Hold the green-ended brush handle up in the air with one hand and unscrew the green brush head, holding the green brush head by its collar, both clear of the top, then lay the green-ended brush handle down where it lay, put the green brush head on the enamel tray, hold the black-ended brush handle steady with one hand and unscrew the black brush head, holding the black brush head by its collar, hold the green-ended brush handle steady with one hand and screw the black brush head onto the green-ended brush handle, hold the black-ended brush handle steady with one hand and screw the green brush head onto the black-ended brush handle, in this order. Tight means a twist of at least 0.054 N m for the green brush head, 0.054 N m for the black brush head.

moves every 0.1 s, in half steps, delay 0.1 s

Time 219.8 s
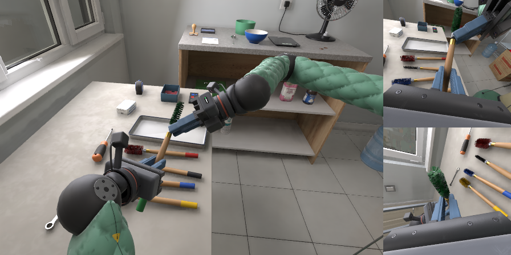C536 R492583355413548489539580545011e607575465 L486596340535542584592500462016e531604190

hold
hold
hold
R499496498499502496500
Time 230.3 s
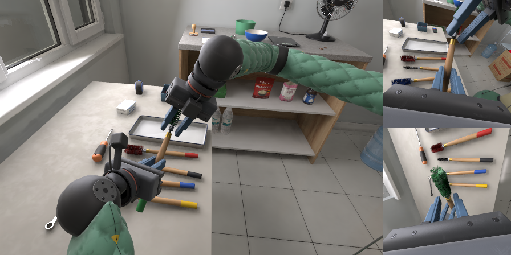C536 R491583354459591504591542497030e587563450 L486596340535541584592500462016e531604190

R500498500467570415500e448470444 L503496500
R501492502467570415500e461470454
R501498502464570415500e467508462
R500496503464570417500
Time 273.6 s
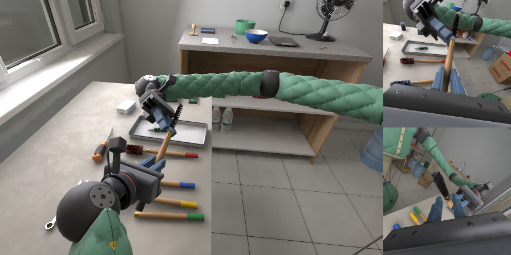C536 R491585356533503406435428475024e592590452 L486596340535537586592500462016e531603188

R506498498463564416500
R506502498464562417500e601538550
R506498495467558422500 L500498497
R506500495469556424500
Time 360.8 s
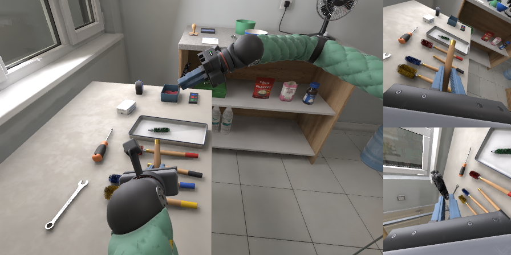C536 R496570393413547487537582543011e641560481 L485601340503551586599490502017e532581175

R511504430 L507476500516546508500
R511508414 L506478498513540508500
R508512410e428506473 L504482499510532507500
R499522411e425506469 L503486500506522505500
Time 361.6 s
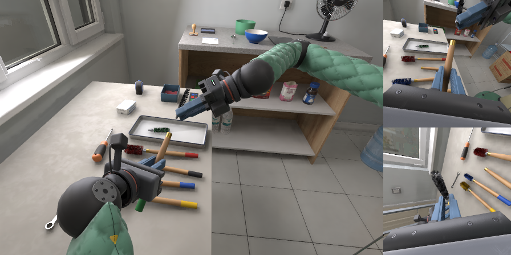C536 R496578363413547487538582543011e619563472 L485596340534541585593500463017e530597186

R494512475
R498504487 L502496499
hold
hold
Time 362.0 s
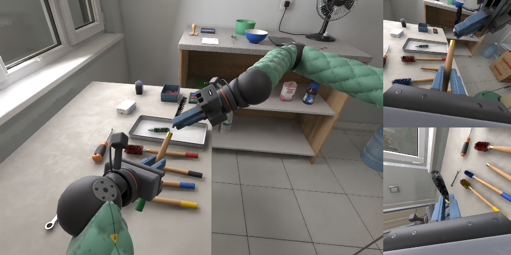C536 R494581359413547487537582543011e614565469 L486595340534541585593500463017e530596186

hold
R498500494502500499500
R496502491
R496504488
R497504490
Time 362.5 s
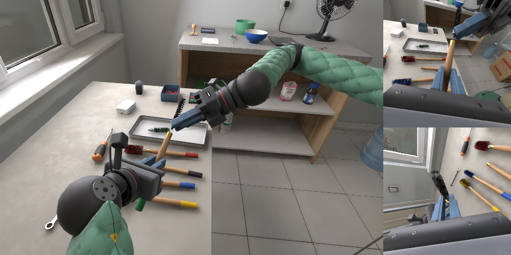C536 R493582358413547487538582544011e612565469 L486596340534541585593500463017e530596186

R498502491
R500500493
hold
R501498494
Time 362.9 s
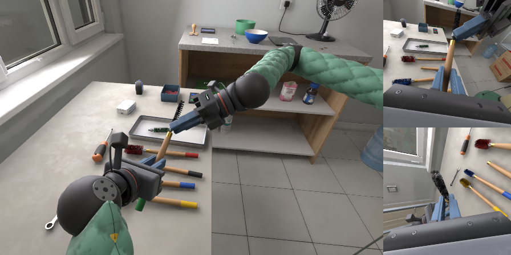C536 R493583357413547487538582544011e611566468 L486595340534541585593500463017e530596187

R501498494
R501498494499502498500
R501498494496506491500
R502498496493512483500
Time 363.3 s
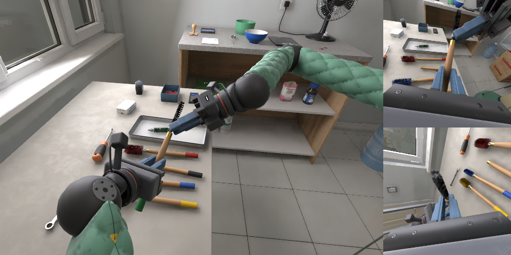C536 R493583356413548488539581543011e610566467 L486596340534541585593500463017e530596186

R502496496491516477500e467480479 Le498506514
R500496497487520470500
R499496496482528459500
R499498496479538448500
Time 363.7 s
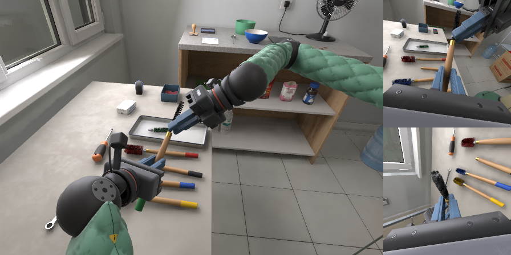C536 R492583356423563494559575530011e605562464 L485595340534541585593500463017e530596186

R501496494476542441500
R501496494473544440500 L502496499500502500500
R502496496473544440500
R500496497474542442500e446492453
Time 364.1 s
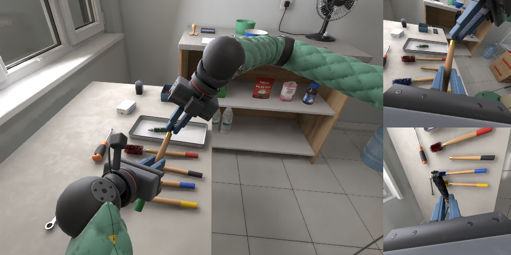C536 R492583356454589500589546497011e594557456 L485595340534541585593500463017e530597187

R502496499474542442500 L506498501
R502496499474544442500 L506498501
R500496497474544442500
R499496498474544442500
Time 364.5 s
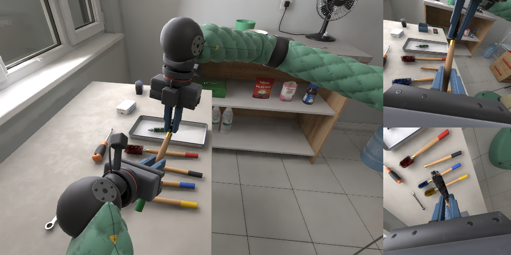C536 R492583356494599491593502464011e585555448 L486595340534541585593500463017e530596186

R500498497474544442500
R502498499476542443500
R502498499474544442500
R500498500473544443500
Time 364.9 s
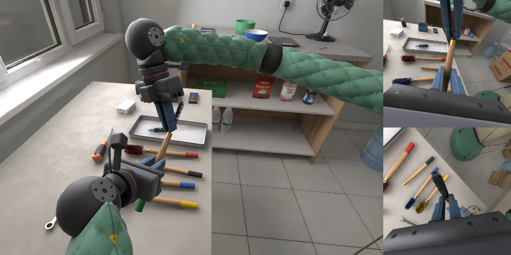C536 R492583356530591471569458441011e579560441 L485596340534541585593500463017e530596186

R500498500473544443500e485542483 Le498512514
R502498499476544443500 Le497504512
R503498500480536453500
R503498500484526465500
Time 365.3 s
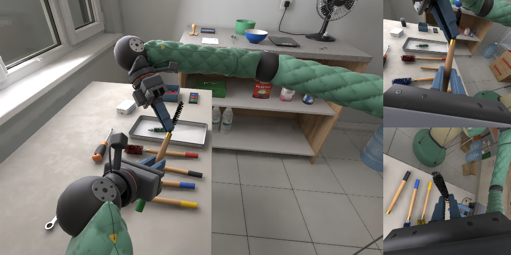C536 R492583356549567445527428436011e577567440 L485596340534541584593500463017e530596186

R502496503491514482500
R504492505
R504492505
hold
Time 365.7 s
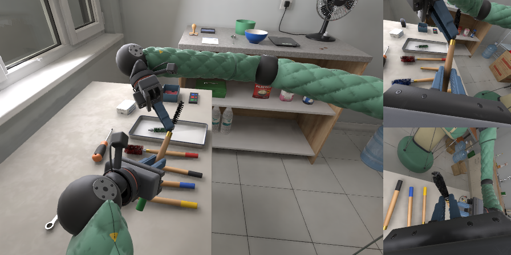C536 R492583356552558437512422438011e578571441 L486595340534541585593500462017e530595186

R502496503
L499498496
R502496499500500500500
hold
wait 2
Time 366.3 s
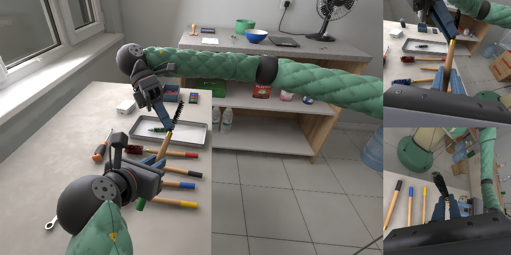C536 R492583356551558437512422438011e579571442 L486595340535541584592500462017e530596187

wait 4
R502496499500500500519
hold
hold
R504498499
hold
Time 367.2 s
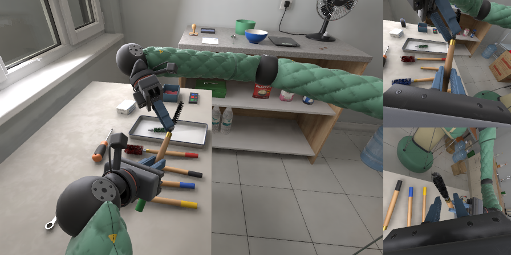C536 R492583356551558437512422438030e578571441 L486596340535541584593500462017e530596186

R504496502502496513500
R504492505507490532500
R506490508511484559500
R507488510513480585500
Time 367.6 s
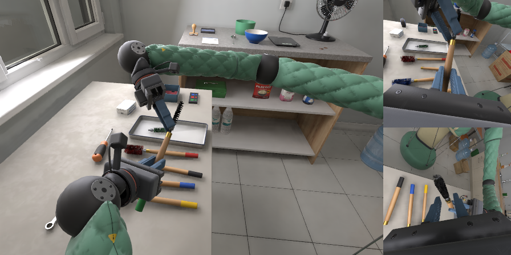C536 R492583357547564439522425438030e580570443 L485596340535541584593500462017e530595186

R508486511508476601500
R510486513500472607500e576516566 Le498508511
R508488514490466607500e587544567
R508486514482460607500e591564562
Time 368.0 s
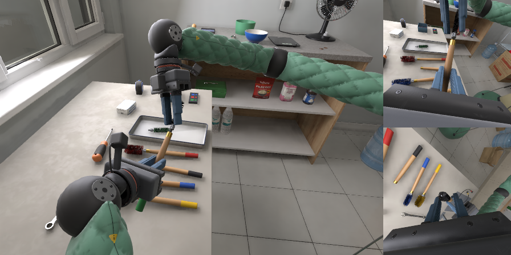C536 R493581359505585447572460443030e593568455 L486595340534541585593500462017e530595186

R507490512482452597500
R507490512485446591500
R506494508492440583500
R504496505503438578500
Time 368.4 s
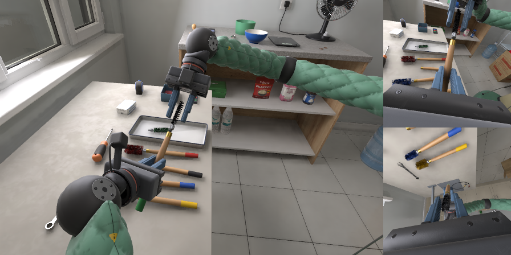C536 R495579362469567433595518475030e610581466 L486595340534541584593500462017e530596186

R501496502516438575500
R502496499526440575500
R503496498529444573500e488528487 L502496496
R503498498531444576500
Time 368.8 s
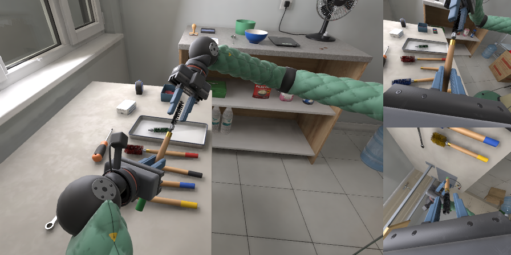C536 R495578363468556424573566518030e613592466 L486596340535541584593500462017e530596187

R502496496531444576500
R502498496532446573500
R500498497530452567500
R502498499525462554500
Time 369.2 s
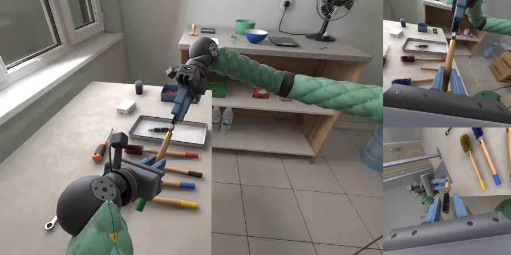C536 R495578363468555423516583553030e613596465 L486595340535541584593500462017e530596186

R502498496515476534500
hold
R502496499502498503480
R502496499
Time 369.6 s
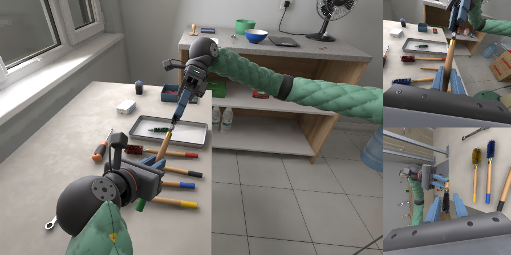C536 R495578363468556423482576563030e612599464 L486596340535541584593500462017e530596186

R502496499500500500500
hold
hold
hold
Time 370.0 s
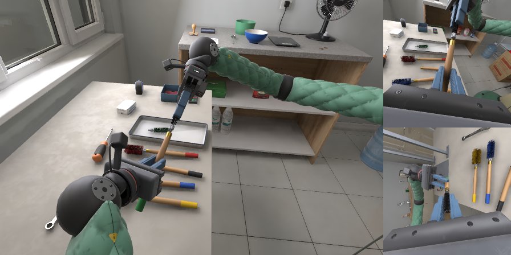C536 R495578363468556423482576563014e612599464 L486595340535541584593500462017e530596186

R502496496500500500495
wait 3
R502496499485526466500e496490501
R500496497471550430500
R502496499463562413500
R502498496463564413500
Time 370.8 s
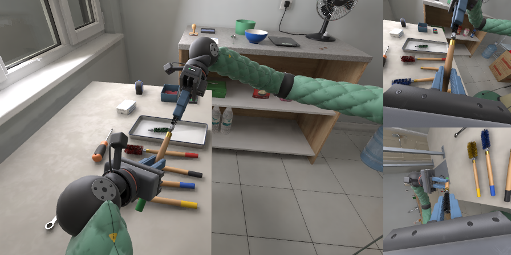C536 R495578363468556423512582555014e612596465 L486596340534541585593500462017e530596186

R503498498462564411500e498476504
R503496498463564413500
R503496498462564411500
R502498496461562414500
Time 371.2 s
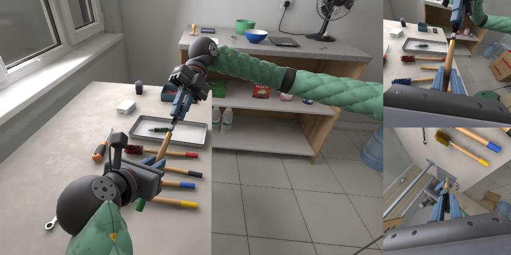C536 R495578363468556423578562513014e614590467 L486595340535541584593500462017e530595186

R500496497461564414500
R500496497463564413500
R502496496463564413500e497476502
R502496496463564413500
